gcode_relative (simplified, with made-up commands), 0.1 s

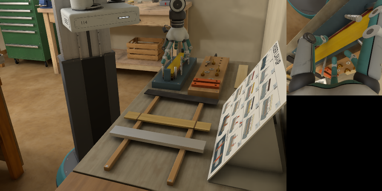R 276 353 56, 0 0 -100, 72 70 0, 64, tips 0 -40 147, 112 -37 130, 24 33 146, -23 33 146, -112 -37 129. Camera 1382 -328 491, -82 37 -44, 43 90 -5

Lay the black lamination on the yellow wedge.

G91 G1 X7.3 Y-4.1 Z17.9 A0.0 B0.0 C-2.5 S64.2
